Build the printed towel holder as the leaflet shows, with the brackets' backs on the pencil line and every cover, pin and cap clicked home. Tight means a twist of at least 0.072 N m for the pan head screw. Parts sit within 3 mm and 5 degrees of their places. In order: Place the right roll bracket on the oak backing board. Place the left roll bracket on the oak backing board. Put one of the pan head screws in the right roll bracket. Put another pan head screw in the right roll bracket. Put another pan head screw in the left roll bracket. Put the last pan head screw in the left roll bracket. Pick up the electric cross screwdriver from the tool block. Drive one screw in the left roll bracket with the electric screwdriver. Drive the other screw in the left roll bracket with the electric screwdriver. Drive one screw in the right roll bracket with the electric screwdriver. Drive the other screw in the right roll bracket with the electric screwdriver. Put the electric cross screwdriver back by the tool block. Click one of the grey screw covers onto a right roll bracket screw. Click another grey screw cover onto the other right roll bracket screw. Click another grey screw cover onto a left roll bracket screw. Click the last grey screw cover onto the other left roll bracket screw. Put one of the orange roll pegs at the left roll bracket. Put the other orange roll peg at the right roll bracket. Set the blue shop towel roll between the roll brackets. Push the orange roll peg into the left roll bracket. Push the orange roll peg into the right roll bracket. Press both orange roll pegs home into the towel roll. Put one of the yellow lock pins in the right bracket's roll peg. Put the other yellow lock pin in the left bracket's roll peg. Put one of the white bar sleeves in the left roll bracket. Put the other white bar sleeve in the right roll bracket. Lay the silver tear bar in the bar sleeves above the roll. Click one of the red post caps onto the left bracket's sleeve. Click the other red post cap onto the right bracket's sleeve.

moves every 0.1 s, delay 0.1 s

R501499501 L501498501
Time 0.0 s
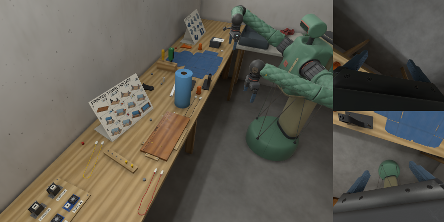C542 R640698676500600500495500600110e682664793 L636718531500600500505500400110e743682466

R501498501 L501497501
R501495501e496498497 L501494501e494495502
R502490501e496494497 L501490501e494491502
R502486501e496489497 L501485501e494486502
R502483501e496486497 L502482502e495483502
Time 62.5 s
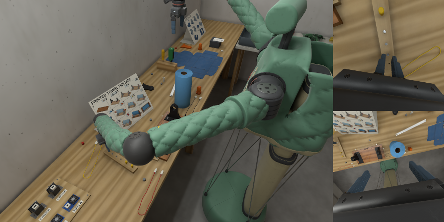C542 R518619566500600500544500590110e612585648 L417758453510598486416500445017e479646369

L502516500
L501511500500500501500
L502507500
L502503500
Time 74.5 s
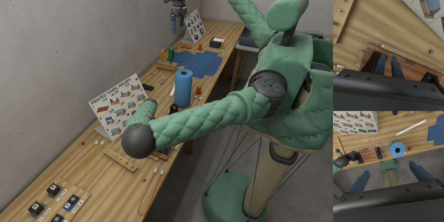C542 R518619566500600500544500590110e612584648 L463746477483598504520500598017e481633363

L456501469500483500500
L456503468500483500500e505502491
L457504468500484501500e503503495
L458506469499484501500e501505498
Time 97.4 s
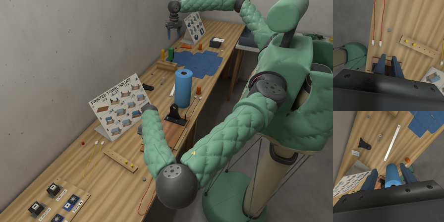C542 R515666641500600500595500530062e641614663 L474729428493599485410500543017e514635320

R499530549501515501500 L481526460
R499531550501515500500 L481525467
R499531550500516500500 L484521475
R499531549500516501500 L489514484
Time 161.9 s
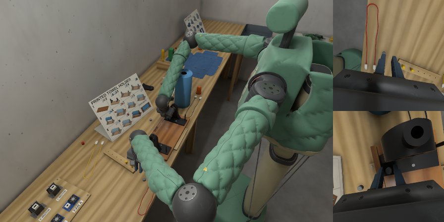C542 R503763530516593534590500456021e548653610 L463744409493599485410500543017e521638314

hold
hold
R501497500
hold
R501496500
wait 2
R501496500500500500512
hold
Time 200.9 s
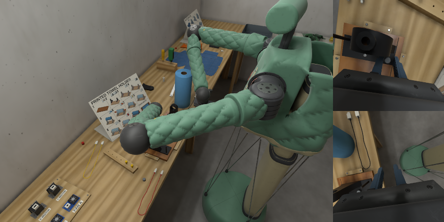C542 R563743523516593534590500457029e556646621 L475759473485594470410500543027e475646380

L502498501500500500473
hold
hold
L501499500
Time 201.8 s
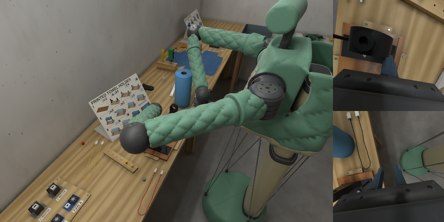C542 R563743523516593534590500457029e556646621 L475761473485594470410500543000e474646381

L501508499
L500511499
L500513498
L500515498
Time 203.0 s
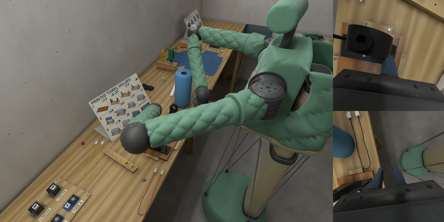C542 R563743523516593534590500457029e556646621 L475761473486594469410500543000e474646381

L502496501500500501527
hold
hold
hold
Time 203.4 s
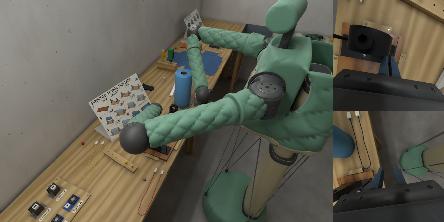C542 R563743523516593534590500457029e556646621 L475760473485594469410500543026e474646381

L501499500
hold
hold
L503502502
L503505503
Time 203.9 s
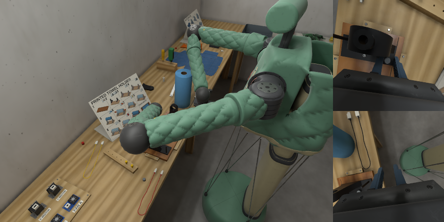C542 R563743523516593534590500457029e556646621 L475761473485594469410500543027e474646381

L503506503
L502504501
L502502500
L501500500
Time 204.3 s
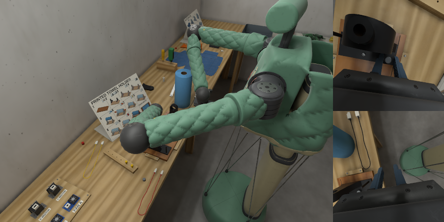C542 R563743523516593534590500457029e556646621 L476763474485594469410500543027e474648382

L501499500500500500473
hold
hold
hold
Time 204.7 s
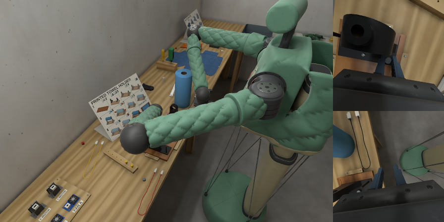C542 R563743523516593534590500457029e556646621 L475763474485594469410500543017e474648382

hold
L502497501e498499505
L502496501e498498505
hold
hold
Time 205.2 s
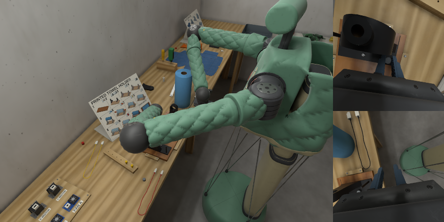C542 R563743523516593534590500457029e556646621 L476763474485594469410500543017e474647383

L501496501500500500511
hold
hold
hold
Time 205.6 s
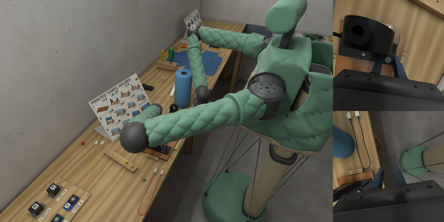C542 R563743523516593534590500457029e556646621 L476762474485594469410500543028e474647383

hold
L503491500
L506480499
L517473498
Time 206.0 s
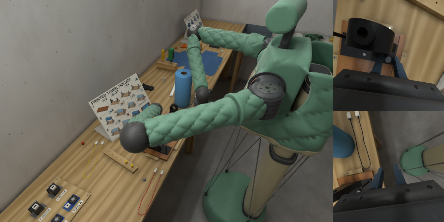C542 R563743523516593534590500457029e556646621 L476759474485594469410500543028e474645381

L531472495500499500504
L541470492500498500500e502490492
L545468489500496500500e503490491
L540470481500496500500e506490484
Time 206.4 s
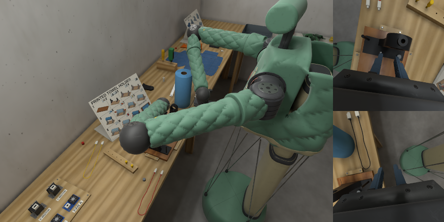C542 R563743523516593534590500457029e556646621 L491747470486594470409499541032e476640376

L533472472499495500500
L515482461499495500500
L496492454499495500500
L482505452500495499500
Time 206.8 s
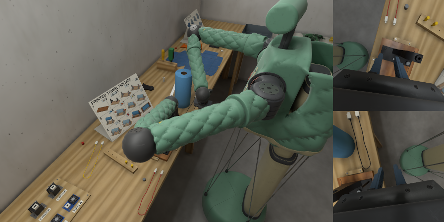C542 R563743523516593534590500457029e555646621 L497740455488594468406499534032e483638359

L476512455500495499500e524501458
L473516458500495500500e522501466
L472517459499496501500
L473519460499496500500
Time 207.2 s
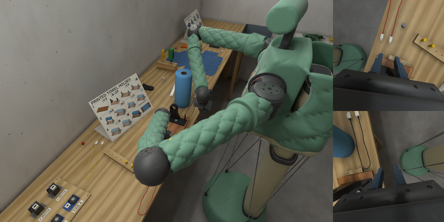C542 R563743523516593534590500457029e556646621 L486746437491594468404500528032e494638342

L474519461500496500500e523517472
L474519461500496501500e521516476
L475520460500496501500e517508481
L478516467
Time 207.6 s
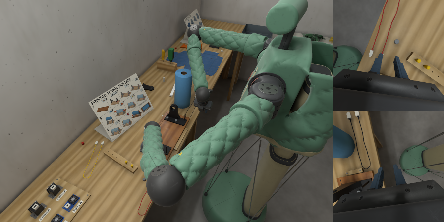C542 R563743523516593534590500457029e556646621 L474755420493594467402500522032e503643330

L483514473
L488509481
L492506487499499500500
L497502494
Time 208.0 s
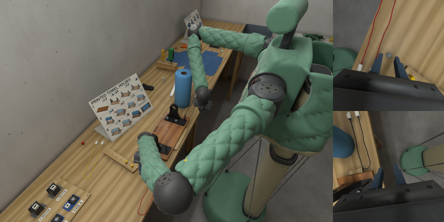C542 R563743523516593534590500457029e556646621 L468760411493594467402500521032e507644326

L500500498
L501498500
hold
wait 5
L501500500
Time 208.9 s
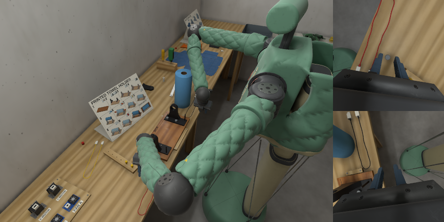C542 R563743523516593534590500457029e556646621 L468761410493594466402500520032e507644326

L501506500
L501513500501500501500
L501516500
L501515499
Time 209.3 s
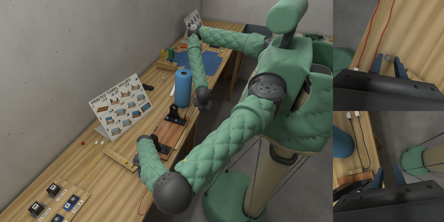C542 R563743523516593534590500457029e556646621 L468766410493594467402500520032e506645327

L501512500
L501508500
L502504500
hold
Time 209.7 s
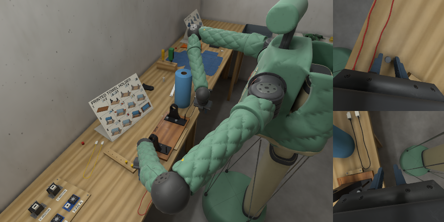C542 R563743523516593534590500457029e556646621 L467770410493594467402500520032e505647329

hold
L501498501500500500468
hold
hold
hold
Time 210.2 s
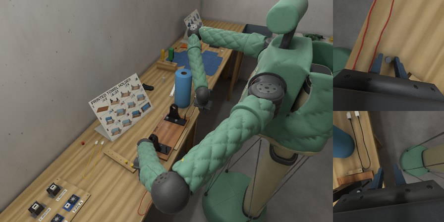C542 R563743523516593534590500457029e556646621 L468770410493594467402500520017e505647329

hold
hold
L500487501
L497476503500501500500e499492500
L495464509500502500500e498489501
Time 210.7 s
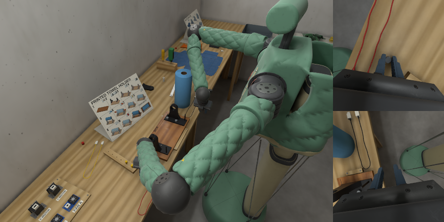C542 R563743523516593534590500457029e556646621 L467766411493594468402500521017e506645328

L496457516499502500500e495489504
L505456526499503500500e491489508
L518462534499504500500
L527470538500504500500
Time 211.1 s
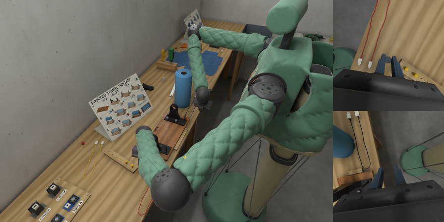C542 R563743523516593534590500457029e556646621 L469749420491594467403500525017e504641330

L532476540500504500500
L536481541500504500500e476497528
L537486542500505500500e473497533
L538490543500505500500e471501540
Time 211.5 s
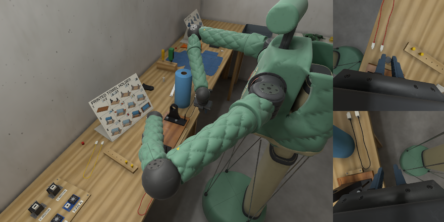C542 R563743523516593534590500457029e556646621 L482741438488594468405499532017e495640340

L537495543500504499500e470503544
L536500546500504499500
L531506546500504500500
L521516544500504500500
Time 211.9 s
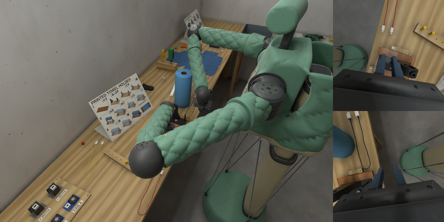C542 R563743523516593534590500457029e556646621 L496741456487594468407500537017e483642359

L511525541500504500500e476516554
L496528530500504500500
L487526517501503500500
L485522508501502500500
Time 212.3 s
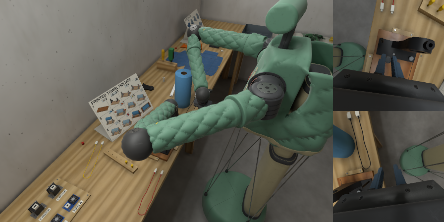C542 R563743523516593534590500457029e555646620 L496753469486594469409500542017e476648375

L489515503
L495511502500501500500
L499509501
hold
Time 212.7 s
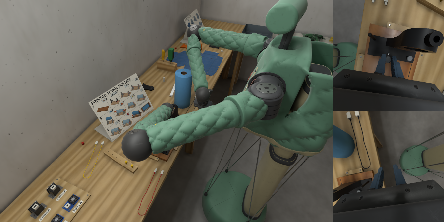C542 R563743523516593534590500457029e556646621 L493759470485594469410500543017e476651377

L501500501
hold
hold
hold
hold
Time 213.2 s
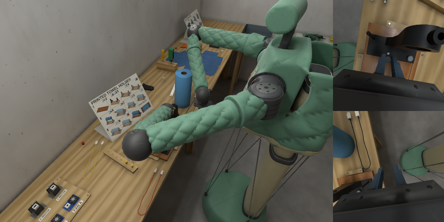C542 R563743523516593534590500457029e556646621 L492759470485594469410500543017e476651377

L502499500
hold
hold
L501498500
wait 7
L499500494
L497501489
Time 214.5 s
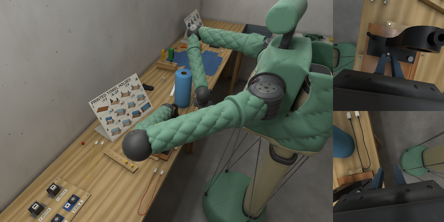C542 R563743523516593534590500457029e556646621 L492759470485594469410500543017e476651376

L498504491
L500507496
L501507500
L500506501e498502505
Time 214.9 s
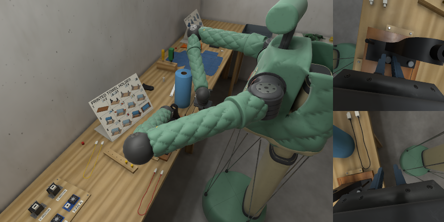C542 R563743523516593534590500457029e556646621 L491762466486594469410500543017e477653374

Le498500505
hold
hold
hold
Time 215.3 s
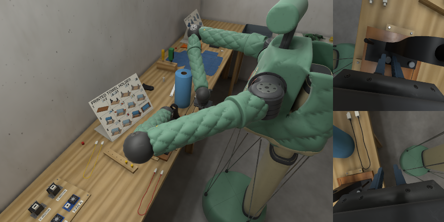C542 R563743523516593534590500457029e556646621 L491763466485594469410500543017e477652375

L501499500
L501494501
L502491504
L505491507
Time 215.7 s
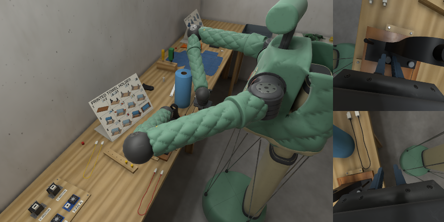C542 R563743523516593534590500457029e556646621 L491761467485594469410500543017e477651375

L506493508
L506495507
hold
hold
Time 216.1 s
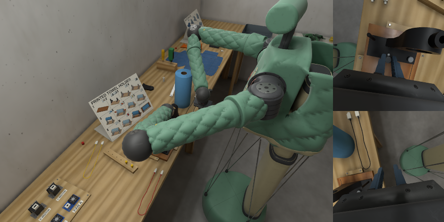C542 R563743523516593534590500457029e556646621 L493760469485594469410500543017e476651377

hold
hold
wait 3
L501498501
L500499498
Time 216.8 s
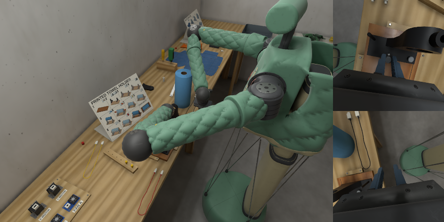C542 R563743523516593534590500457029e556646621 L493760469485594469410500543017e476651377

L497500493
L496502491
L498505494
L500507498
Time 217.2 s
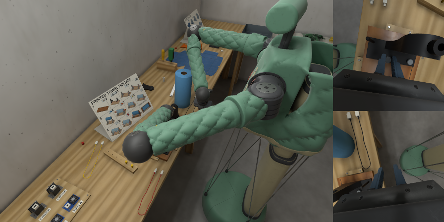C542 R563743523516593534590500457029e556646621 L491761467485594469410500543017e477652374

L501507501
L501504501
hold
L501500500
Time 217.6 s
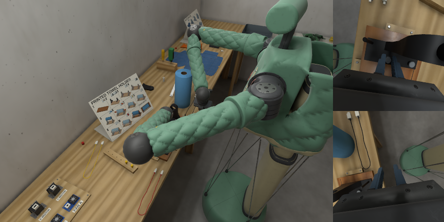C542 R563743523516593534590500457029e556646621 L491763467485594469410500543017e477653374

hold
hold
L501500500500500500510
hold
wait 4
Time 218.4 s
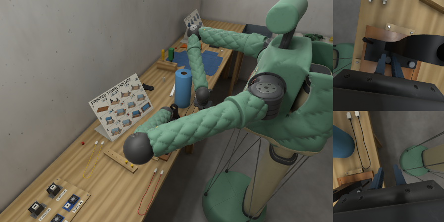C542 R563743523516593534590500457029e556646621 L491763467485594469410500543017e477653374

hold
hold
L502495500
L502489500
